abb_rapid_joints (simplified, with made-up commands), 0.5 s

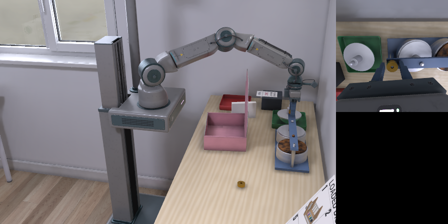R joints -30 67 -39 59 38 66 169, 718 144 131, 0 -1 -100, 9 -100 1, 40. Torso joints 597. Base. Camera 634 -1629 958, -27 86 -43, 96 27 -5
MoveAbsJ [-29.6,66.6,-38.5,58.9,38.4,65.6,168.8], v10, fine, tool0;
g_MoveTo 39.8;
Set_torso [597.0];
Set_base [0.0,0.0,0.0];

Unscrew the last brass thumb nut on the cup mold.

MoveAbsJ [-28.4,65.4,-35.0,59.5,34.9,64.2,151.6], v30, fine, tool0;
g_MoveTo 17.8;
